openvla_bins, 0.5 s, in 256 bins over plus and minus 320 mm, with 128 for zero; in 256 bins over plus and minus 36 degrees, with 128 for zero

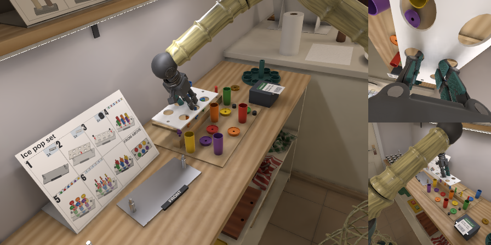R 14 -84 1123, 34 45 83, -83 -27 49, 39. Base. Camera 1616, -8 -81 -58

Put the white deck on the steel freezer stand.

121 158 86 130 139 136 0 128 128 128
